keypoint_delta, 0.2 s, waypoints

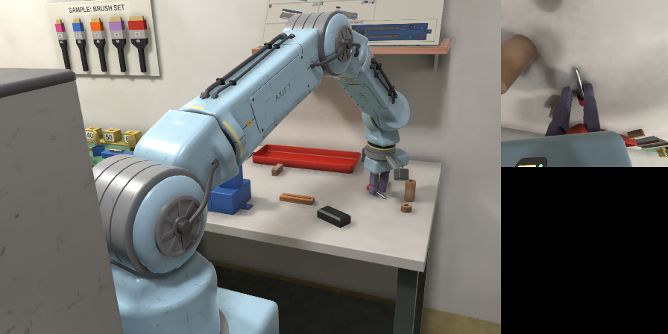R 275 439 976, -5 99 10, -88 0 -47, 18. Base. Camera 454, -2 35 94, 100 5 0

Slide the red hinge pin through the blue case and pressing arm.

R499500500501499500501499500 B500500500
